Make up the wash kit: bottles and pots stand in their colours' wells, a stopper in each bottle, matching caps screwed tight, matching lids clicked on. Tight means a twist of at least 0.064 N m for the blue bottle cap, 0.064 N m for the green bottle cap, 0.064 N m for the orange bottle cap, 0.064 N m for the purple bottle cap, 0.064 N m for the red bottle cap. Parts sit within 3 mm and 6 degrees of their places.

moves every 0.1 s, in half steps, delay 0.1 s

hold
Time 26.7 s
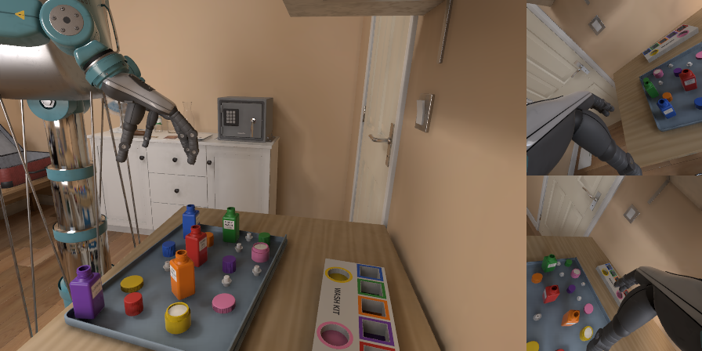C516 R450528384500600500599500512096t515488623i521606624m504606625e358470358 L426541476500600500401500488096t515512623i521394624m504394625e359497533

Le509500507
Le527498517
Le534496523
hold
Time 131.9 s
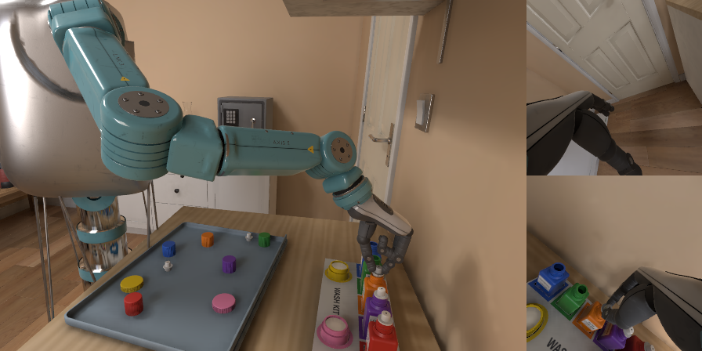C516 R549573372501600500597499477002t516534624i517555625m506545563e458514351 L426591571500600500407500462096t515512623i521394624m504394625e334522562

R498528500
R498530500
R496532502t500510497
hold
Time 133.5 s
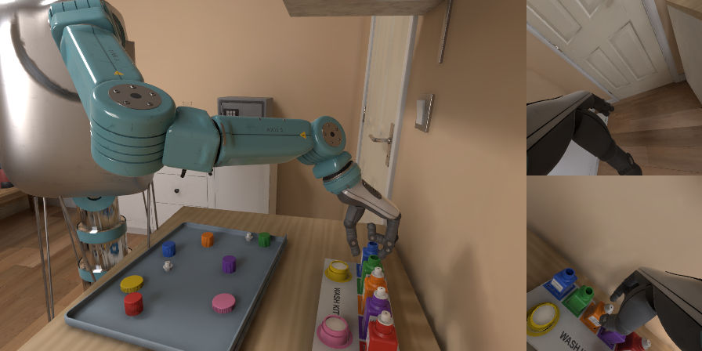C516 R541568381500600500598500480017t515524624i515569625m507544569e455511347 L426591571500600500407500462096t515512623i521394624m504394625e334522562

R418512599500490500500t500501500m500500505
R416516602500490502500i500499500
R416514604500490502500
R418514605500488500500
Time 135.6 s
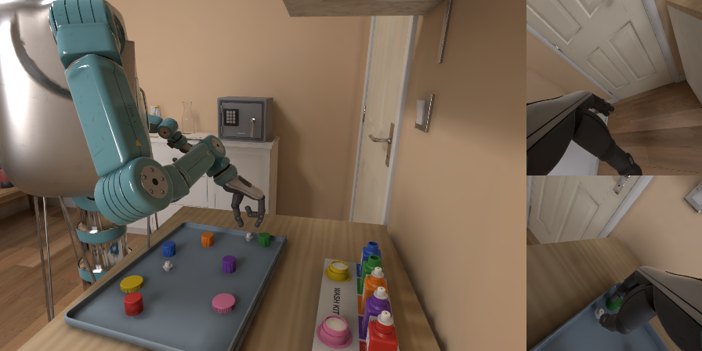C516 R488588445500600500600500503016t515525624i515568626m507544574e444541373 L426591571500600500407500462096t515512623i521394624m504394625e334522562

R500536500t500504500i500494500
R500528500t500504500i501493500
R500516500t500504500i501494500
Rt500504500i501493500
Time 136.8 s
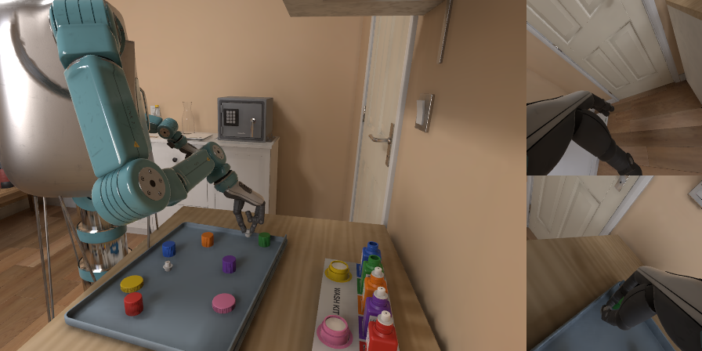C516 R489588444500600500600500503001t515533624i516555626m507544571e444540372 L426591571500600500407500462096t515512623i521394624m504394625e334522562

R559436445t501509497i502490496m500500497
R581452425
R592466416m500500497
R595472413
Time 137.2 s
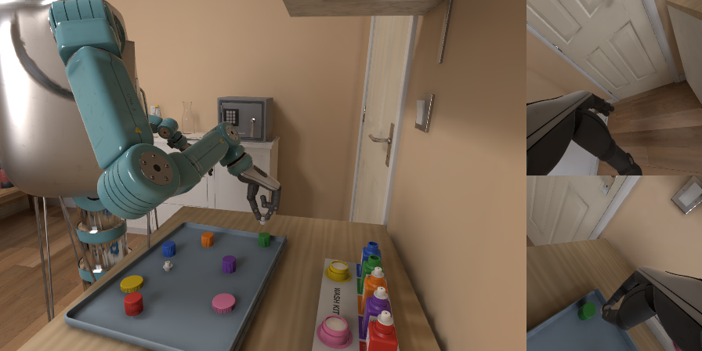C516 R503576432500600500600500503001t515534624i517555625m507544568e451530361 L426591571500600500407500462096t515512623i521394624m504394625e334522562

R595474413e521438448
R595474413i501490497m500500497e520440456
R595476413
R595476413
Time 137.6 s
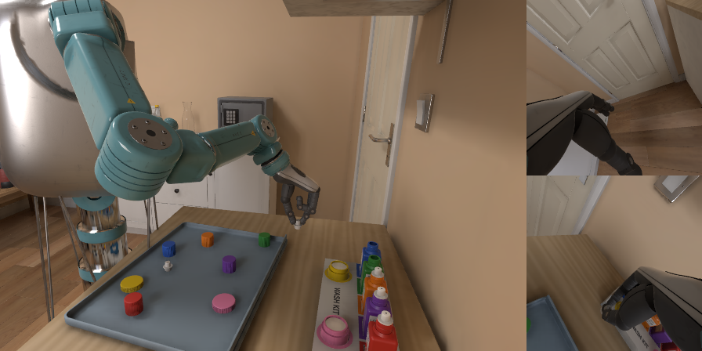C516 R523571413500600500600500503001t515534624i516555626m507544564e456518353 L426591571500600500407500462096t515512623i521394624m504394625e334522562

R593476412m500501499
R591476414
R586482422
R573492433500500498500
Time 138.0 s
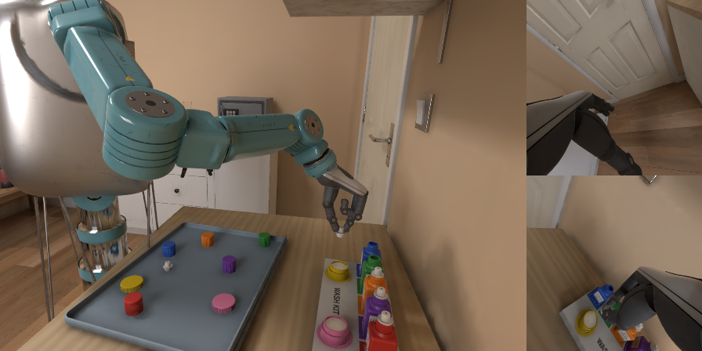C516 R543566395500600500600500503002t515534624i516555626m507545563e460512352 L426591571500600500407500462096t515512623i521394624m504394625e334522562

R549510454
R526526476
R509524491
R502514496
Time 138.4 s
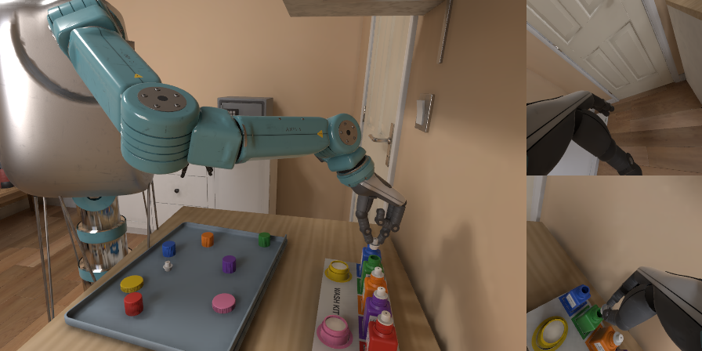C516 R552568387500600501600500503002t515534624i516555626m507545563e463513354 L426591571500600500407500462096t515512623i521394624m504394625e334522562

R500506500
hold
hold
hold
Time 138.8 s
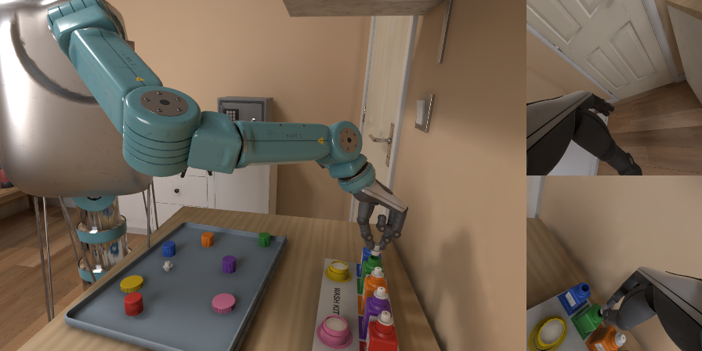C516 R552570387500600500600500503002t515534624i516555626m507545563e463513354 L426591571500600500407500462096t515512623i521394624m504394625e334522562

R500504500
R500508502
R500510502
R500512500
R500512498
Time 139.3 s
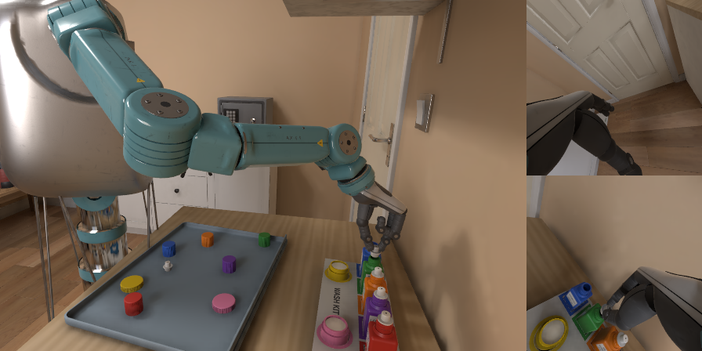C516 R552571387500600500600500503002t515534624i516555626m507545563e462514355 L426591571500600500407500462096t515512623i521394624m504394625e334522562

R500512498
R500510500
R498514500
R500516500
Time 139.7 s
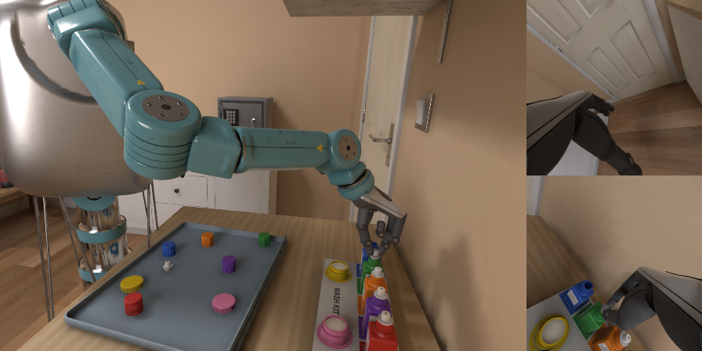C516 R553573387501600500600499503002t515534624i516555626m507545563e462515356 L426591571500600500407500462096t515512623i521394624m504394625e334522562

R500518500
R498518500
R498522500
R498526500
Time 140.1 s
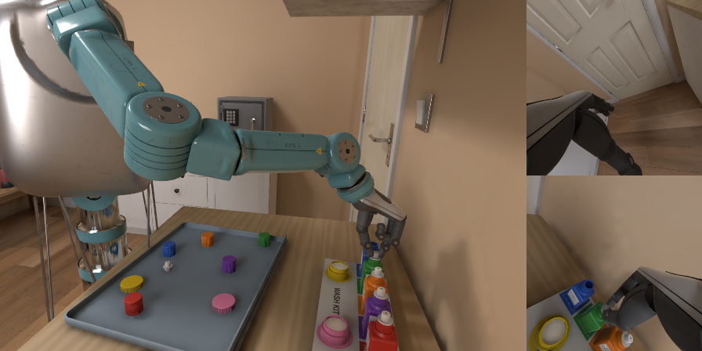C516 R553574387501600500600499503002t515533624i516554625m507545563e462515356 L426591571500600500407500462096t515512623i521394624m504394625e334522562

R496532500
R496534500
hold
R504504498500500500500
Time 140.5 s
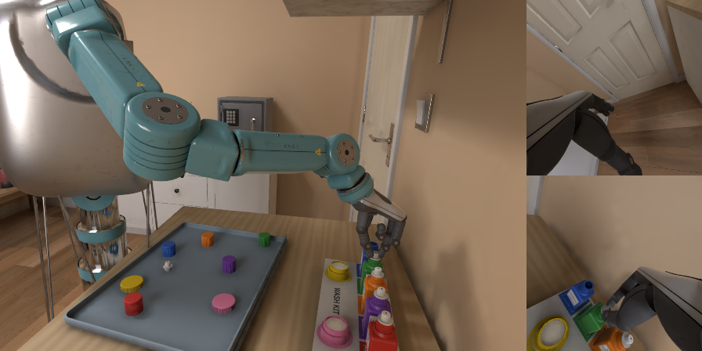C516 R553574387502600500600498503002t515532624i516553625m507545563e462516356 L426591571500600500407500462096t515512623i521394624m504394625e334522562

hold
hold
hold
hold
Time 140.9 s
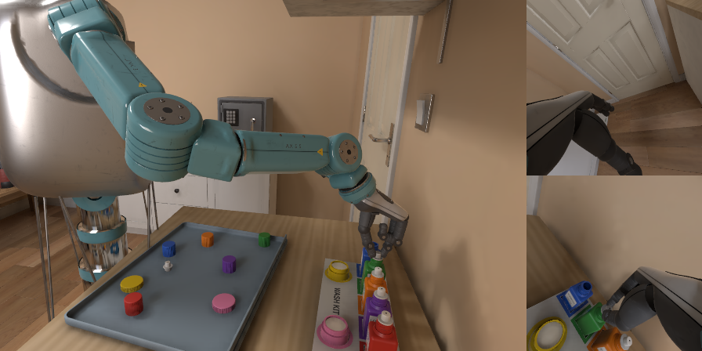C516 R554574387502600500600498503002t515533624i516554625m507545563e462516356 L426591571500600500407500462096t515512623i521394624m504394625e334522562

hold
R500504500t501505499i501495498
Rt500499500i500499500
R500502500i500501500
Rt500498500i500502500
R500500500t500498500i500502500
R498496502500498500500t500497500i499503500
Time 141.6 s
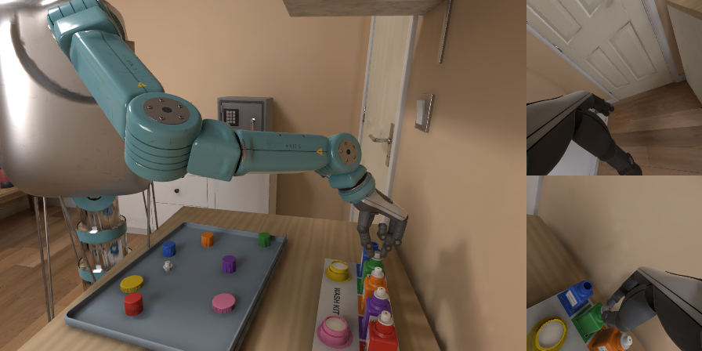C516 R554574387502600500600498503005t515530624i516556626m507545563e462515356 L426591571500600500407500462096t515512623i521394624m504394625e334522562

R492476503500490500500t500491500i499513499m500498503
R480460504500478500500t500493501i499512500m500498505
R453468508500458500500t500496500m500499507
R428488513500440500500t500501500
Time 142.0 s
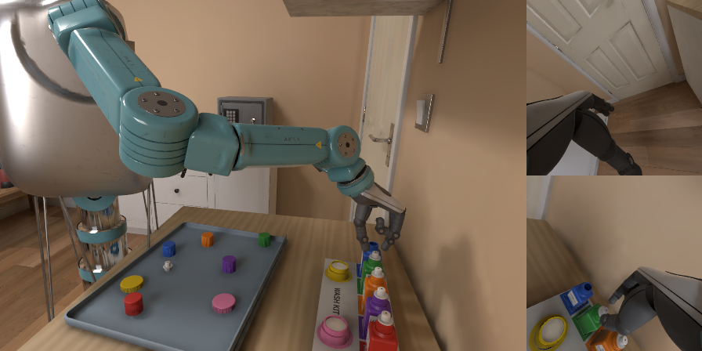C516 R550568387502600500599498514017t515523624i515567625m507543567e460510350 L426591571500600500407500462096t515512623i521394624m504394625e334522562

R418502516498434500500t500503500
R418508518498432500500m500500502
R418510518500430502500t500501500m499500502
R416510516500430502500m499500502
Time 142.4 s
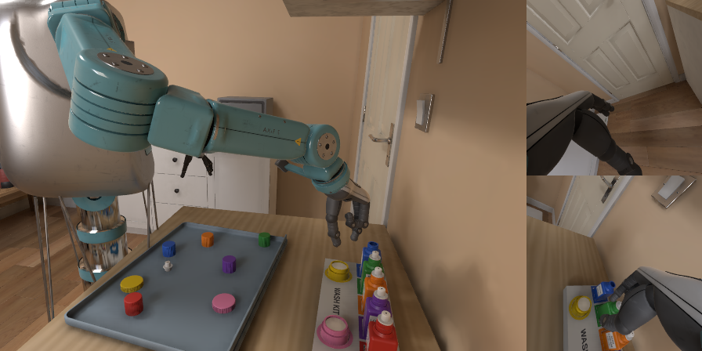C516 R533569391503600500581498559016t515525624i515569626m507543571e454499340 L426591571500600500407500462096t515512623i521394624m504394625e334522562

R416510516500432500500m500500502
R416510518500432500500m500500502
R414510520500432502500
R410510519500430502500m500501501
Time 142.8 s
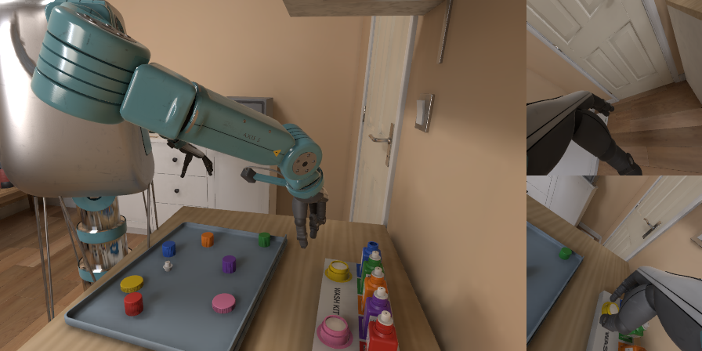C516 R516571394503600500543499590016t515525624i515569626m506543573e451493337 L426591571500600500407500462096t515512623i521394624m504394625e334522562

R404510519500430500500
R398512520498430500500
R389514524498432502500
R381514525498434502500
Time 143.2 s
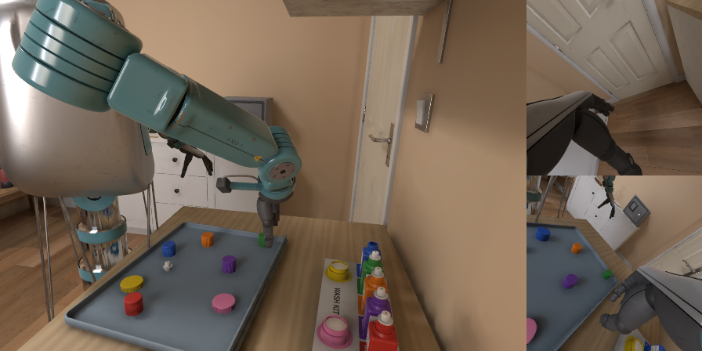C516 R495573399503600500494500600016t515525624i515569626m506544574e450490336 L426591571500600500407500462096t515512623i521394624m504394625e334522562

R375514524500438502500
R371514526500442502500
R369516526500450500500
R373520526500460500500
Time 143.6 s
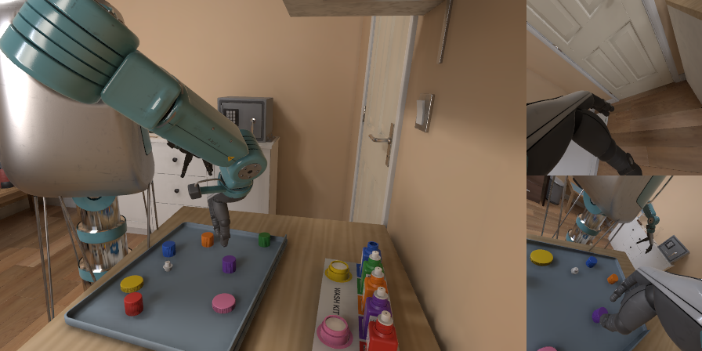C516 R468576404502600501451501587016t515525624i515569626m506544574e449489335 L426591571500600500407500462096t515512623i521394624m504394625e334522562

R389532524500472502500
R410544521500480502500
R445550513500488500500
R475546506500494500500
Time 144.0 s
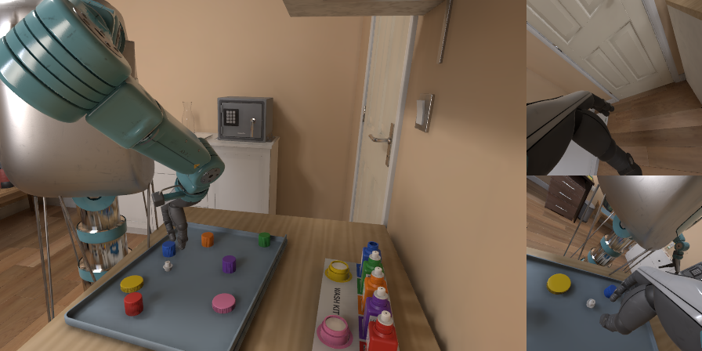C516 R446584408502600501435501576016t515525624i515569626m506544574e444498335 L426591571500600500407500462096t515512623i521394624m504394625e334522562

R494532501
R500516500
R502506500
hold
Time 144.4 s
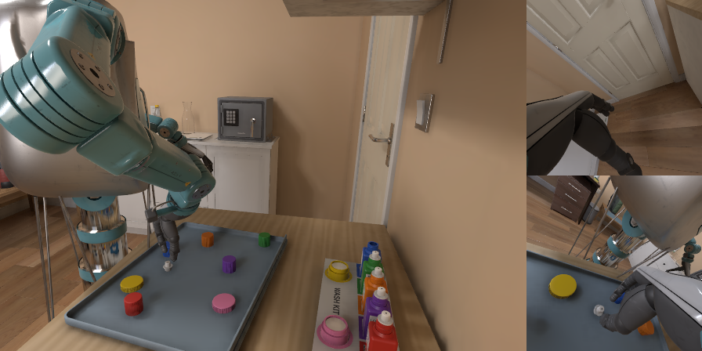C516 R444590409502600501434501575016t515525624i515569626m506544574e443502336 L426591571500600500407500462096t515512623i521394624m504394625e334522562

hold
hold
R496512498500500502500t500504500i500494500
R492524497498500504500
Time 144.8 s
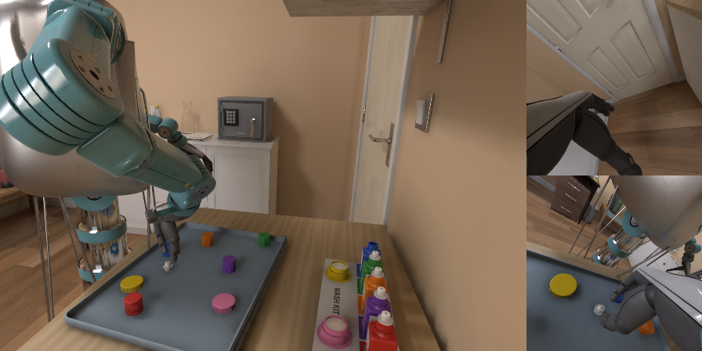C516 R444591408501600501434500575015t515526624i515568626m506544574e442503337 L426591571500600500407500462096t515512623i521394624m504394625e334522562

R492526499t500504500i500494500
R496520500t500504500i500494500
Ri501494500
R500504500t500503500i501494500
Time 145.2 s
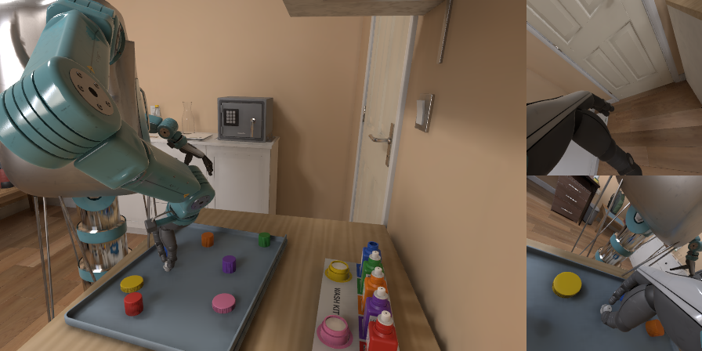C516 R443595408500600500434500575006t515531624i516560626m506544574e441507338 L426591571500600500407500462096t515512623i521394624m504394625e334522562

Rt500504500i501494500
Ri501494500
Rt500501500i500497499
R502498498t501504498i501494497m500500499
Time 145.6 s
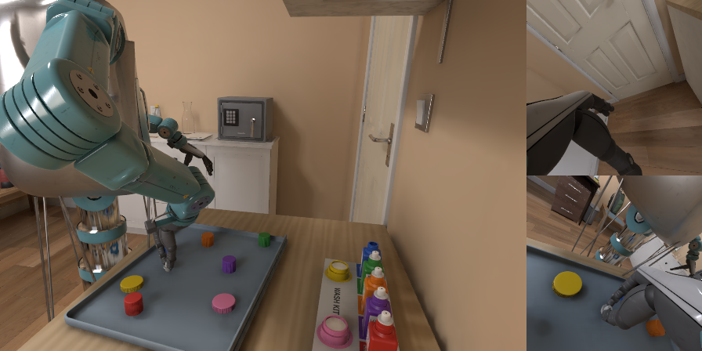C516 R443595408500600500434500575003t515532625i516556627m506544574e441507338 L426591571500600500407500462096t515512623i521394624m504394625e334522562

R504480498500502500500t501509497i501491496m500500497
R510460499500508500500t501510497
R534448497500518500500t500505499m500500497
R565446496500526500500t500504499i501496498m500500497
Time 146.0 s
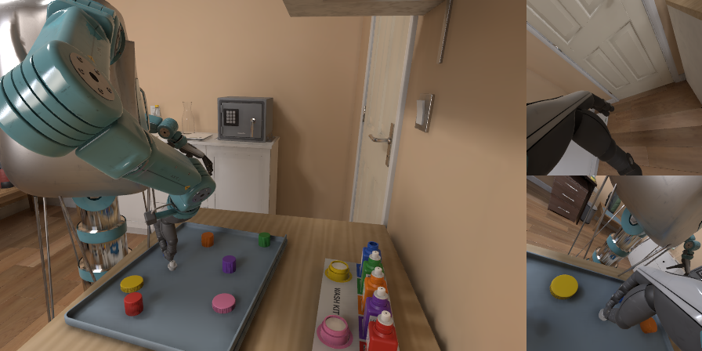C516 R446588408500600500439501579000t516538623i517550624m506544571e444500336 L426591571500600500407500462096t515512623i521394624m504394625e334522562

R573460495502526500500t499499502i499501502m500500503
R545482496t500500502i500501502
R512498499500504500500t500502501
Rt500505500
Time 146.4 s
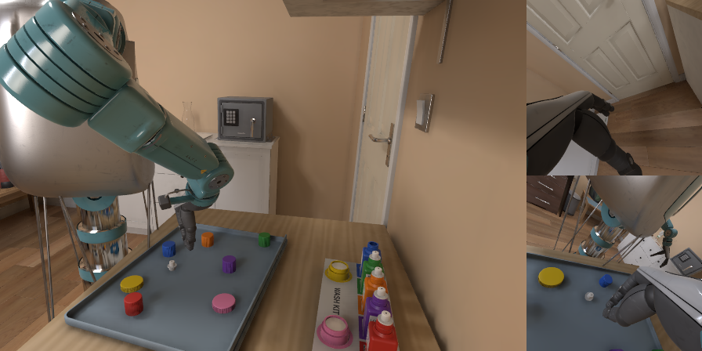C516 R456582407500600500449500586000t515538625i517551626m506544574e446495335 L426591571500600500407500462096t515512623i521394624m504394625e334522562

Rt500503500i500498500
Rt500504499i500495499
R482502502500486500500t500501499i500498499
R455506506500468500500t500494500i499507501
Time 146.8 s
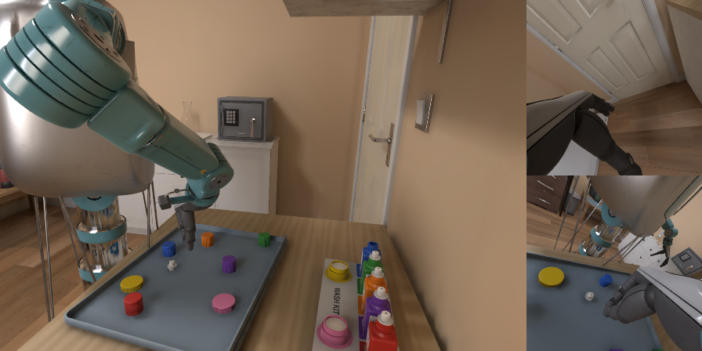C516 R455583408500600500446500584000t515539625i517550625m506544574e446496335 L426591571500600500407500462096t515512623i521394624m504394625e334522562

R447512509500456500500t500488500i498517501
R455520508500450500500t500488500i498519501
R474522503500462502500i499513499
R490516501
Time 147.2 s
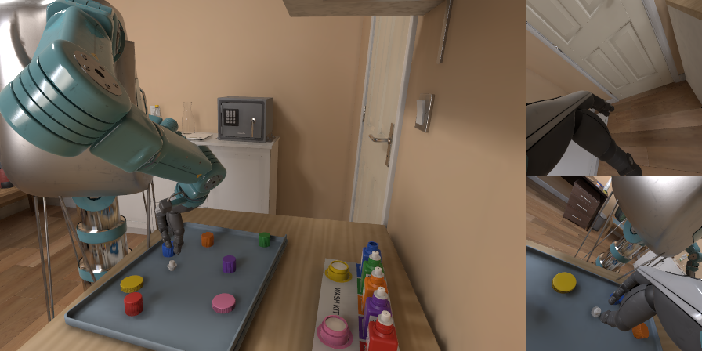C516 R446586409500600500422500563014t515527625i515566626m506544574e444505338 L426591571500600500407500462096t515512623i521394624m504394625e334522562

R498508500
hold
hold
hold
R500518500t500503500i500498500
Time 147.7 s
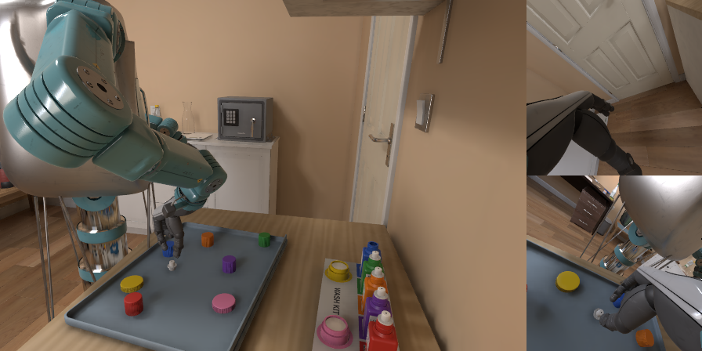C516 R445587409500600500422500562016t515525625i515568626m506544574e444506339 L426591571500600500407500462096t515512623i521394624m504394625e334522562

R500536500t500507500i500494500
R500538500
R500528500t500506500i500494500
R500516500t500506500i501494500
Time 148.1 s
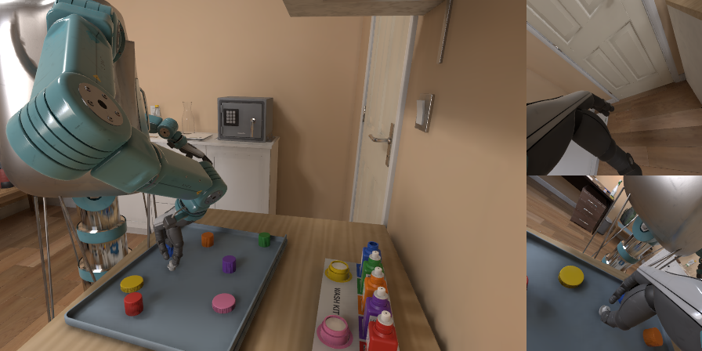C516 R445594409499600500422500562007t515532625i515562626m506544574e442511340 L426591571500600500407500462096t515512623i521394624m504394625e334522562

Rt500505500i501494500
Rt500506500i501493500
R500496498t500503499i500497499
R504480498500504498500t501506497i501494497m500500499
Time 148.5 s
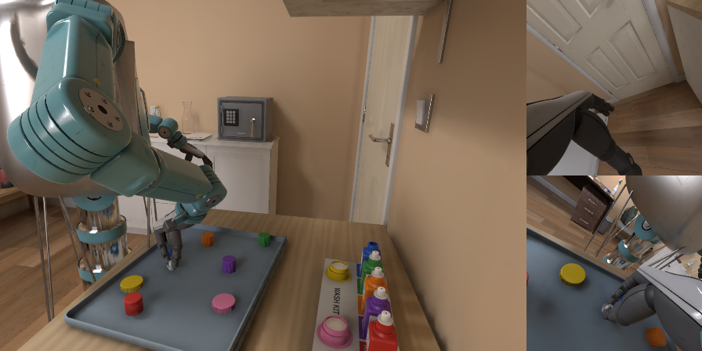C516 R445595409500600500422500562001t515535625i516558627m506544574e442512340 L426591571500600500407500462096t515512623i521394624m504394625e334522562

R510462499500508500500t501510496i502490496m500500497
R534448497500518500500t501512496i502489496
R563446496500528500500t501511497m500500497
R593454493500536500500m500500497
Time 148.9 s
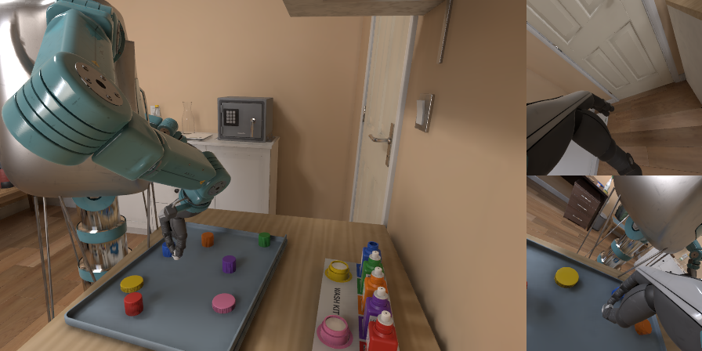C516 R452585408500600500430500572000t515536624i516557625m506544571e445503338 L426591571500600500407500462096t515512623i521394624m504394625e334522562

R611464491500542500500t501509497i501491497m500500497
R619472491500546500500t501505498i500494498m500500497
R621476492500550500500t501504499i500496499m500500497
R623478492500552500500t501505499m500500497
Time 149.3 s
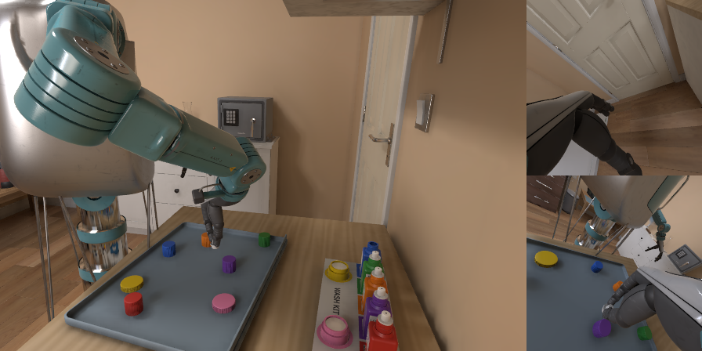C516 R477578407499600500457500591001t515535624i516558625m507544567e448501338 L426591571500600500407500462096t515512623i521394624m504394625e334522562

R624476490500552498500t501506498i501494498
R622476490500552498500t501507498i501493498
R622478490500552498500t501508497i501492497m500500499
R621478492500552498500t501509497i501491497m500501498
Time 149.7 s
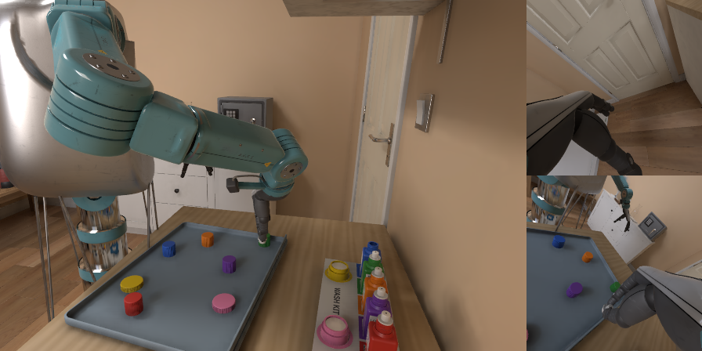C516 R503573405500600500495500600000t515536624i516558626m507544565e452505342 L426591571500600500407500462096t515512623i521394624m504394625e334522562

R621478492500552498500t502510497i502490497
R622478490498552500500t502511497
R622478490498550500500m500500499
R621478492498548498500i501490496
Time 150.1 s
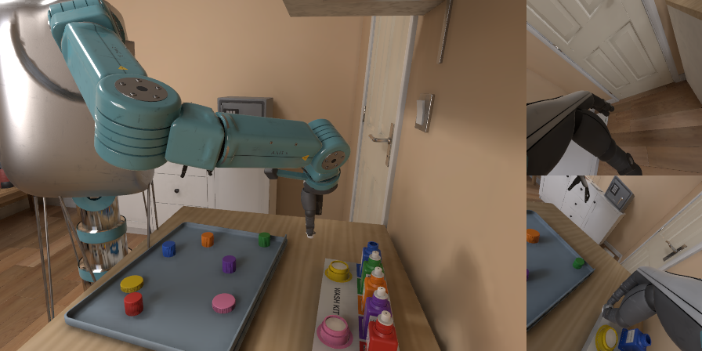C516 R529568403499600500532500595000t515536624i516557626m507545563e460511351 L426591571500600500407500462096t515512623i521394624m504394625e334522562

R617478491498544498500
R607484492498538498500
R591496493498532498500
R561514496498522498500
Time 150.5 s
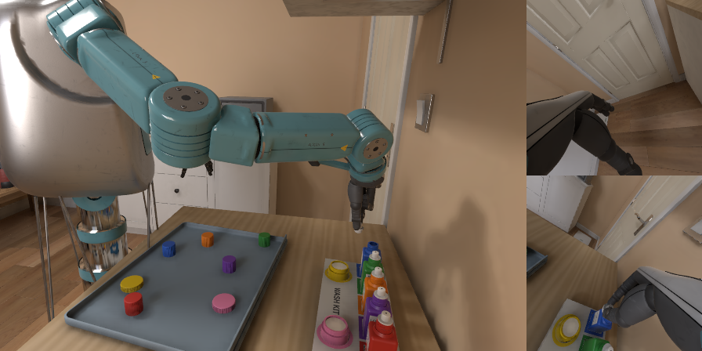C516 R551565401499600501558500582000t515536624i516557625m507545563e472512363 L426591571500600500407500462096t515512623i521394624m504394625e334522562

R532526497498512498500
R512524499
R504514498t501507498i501493498
R500508500t501504499i501496499m500500501
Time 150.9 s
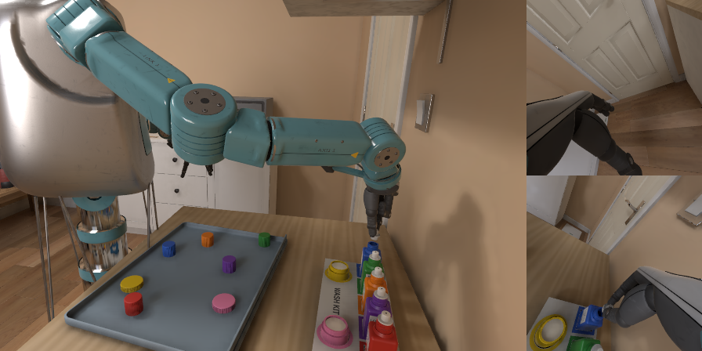C516 R556569401500600500562500579000t515536624i516557625m507545563e474513368 L426591571500600500407500462096t515512623i521394624m504394625e334522562

R500504500m500499502
Rm500499503
hold
hold
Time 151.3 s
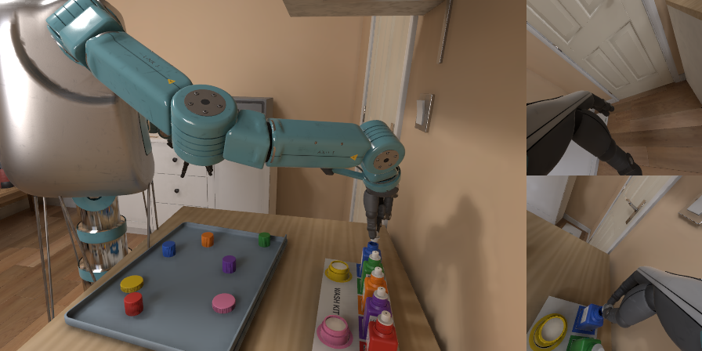C516 R556570401500600500562500579000t515536624i516558626m507544566e474513368 L426591571500600500407500462096t515512623i521394624m504394625e334522562

R500502500
R498506500
R498510500
R498510500
R500512500
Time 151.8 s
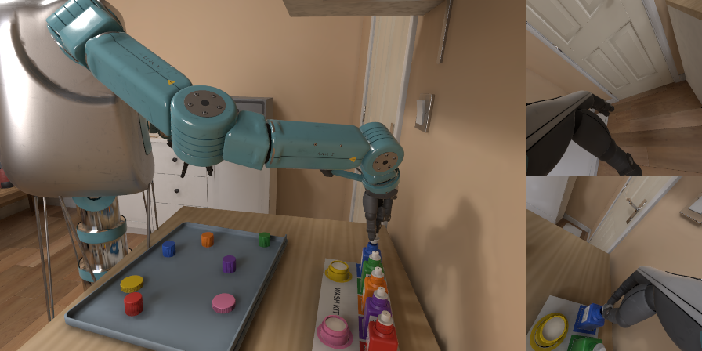C516 R556571401500600500562500579001t515536624i516558626m507544566e474513368 L426591571500600500407500462096t515512623i521394624m504394625e334522562

R500512500
R500512500
R500514500t501505498i500495498m500500501
R500516500t501506498i500494498m499500500
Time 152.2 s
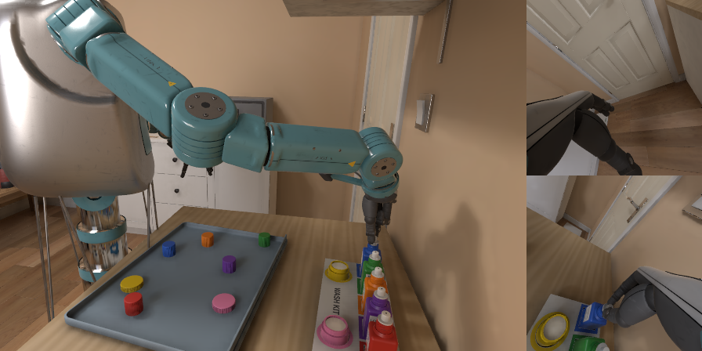C516 R556573401500600500562500579000t515536624i516558626m507544566e474514369 L426591571500600500407500462096t515512623i521394624m504394625e334522562

R500518500t502508498i501493498m500500499
R498522500i501492498m500500498
R498526498t501510497i501491497m500501497
R498528498t501511497i502490497
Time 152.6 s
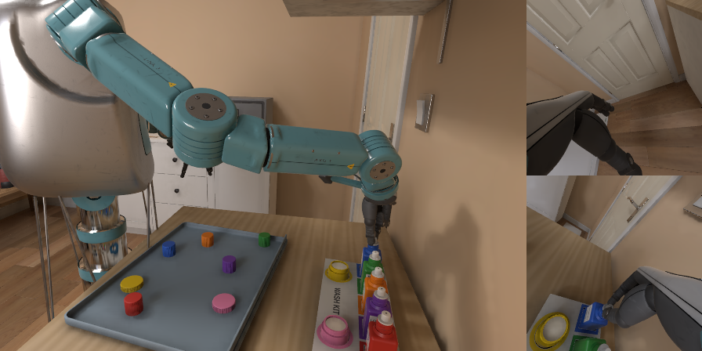C516 R556574401501600501562499578000t516535624i516557625m507544565e474514370 L426591571500600500407500462096t515512623i521394624m504394625e334522562

R498532498t500511497
R496534498
Ri501491497
R504504498500500500500
